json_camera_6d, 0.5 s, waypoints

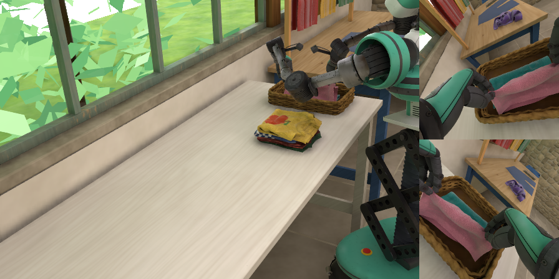R 537 -259 2130, -6 87 49, 26 -46 85, 0, tips 13 44 122, 19 58 125, 3 60 126, -12 52 122, -27 53 110. L 369 -285 2196, 20 89 41, -33 45 -83, 0, tips 19 -45 122, 21 -59 126, 4 -53 124, -12 -50 122, -28 -52 109. Base. Camera 880, -7 -89 -45
{"right": {"position": [0.537, -0.259, 2.130], "rotation": [-0.964, -0.178, 0.199, 0.260, -0.455, 0.852], "gripper": 0.000, "thumb": [0.013, 0.044, 0.122], "index": [0.019, 0.058, 0.125], "middle": [0.003, 0.060, 0.126], "ring": [-0.012, 0.052, 0.122], "little": [-0.027, 0.053, 0.110]}, "left": {"position": [0.369, -0.285, 2.196], "rotation": [0.925, -0.030, -0.379, -0.325, 0.452, -0.831], "gripper": 0.000, "thumb": [0.019, -0.045, 0.122], "index": [0.021, -0.059, 0.126], "middle": [0.004, -0.053, 0.124], "ring": [-0.012, -0.050, 0.122], "little": [-0.028, -0.052, 0.109]}, "base": [0.000, 0.000, 0.000]}

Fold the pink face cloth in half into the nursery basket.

{"right": {"position": [0.552, -0.247, 2.163], "rotation": [-0.964, -0.179, 0.198, 0.260, -0.455, 0.852], "gripper": 0.000, "thumb": [0.018, 0.066, 0.111], "index": [0.020, 0.043, 0.119], "middle": [0.004, 0.049, 0.122], "ring": [-0.012, 0.052, 0.122], "little": [-0.027, 0.054, 0.110]}, "left": {"position": [0.382, -0.270, 2.231], "rotation": [0.924, -0.029, -0.380, -0.327, 0.454, -0.829], "gripper": 0.000, "thumb": [0.019, -0.066, 0.111], "index": [0.020, -0.041, 0.119], "middle": [0.005, -0.048, 0.122], "ring": [-0.012, -0.050, 0.122], "little": [-0.028, -0.053, 0.109]}, "base": [0.000, 0.000, 0.000]}
